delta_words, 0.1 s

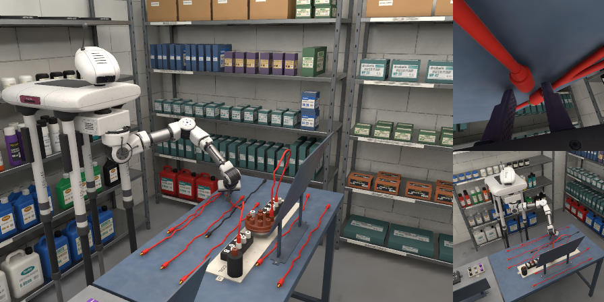R -7 818 1800, -13 69 71, -99 -1 -17, 32. Base. Camera 835, 0 31 95, 100 1 0

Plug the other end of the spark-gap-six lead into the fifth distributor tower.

R near 4 tipaway 0
